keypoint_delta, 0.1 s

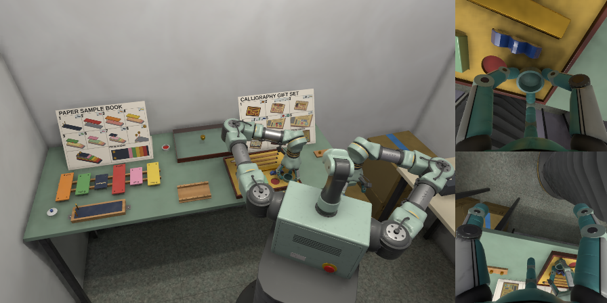R 524 1049 916, 0 100 0, -100 0 5, 142, tips 0 -82 147, 71 41 147, -71 41 147. L 310 1128 1063, 0 100 1, 44 -1 90, 44, tips 0 29 146, 26 -15 146, -26 -16 146. Base. Camera 1159, 1 67 74, 100 -1 0

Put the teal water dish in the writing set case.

R500500500 L501500500500501504496500496t500501500i501499500m499499500 B500500500
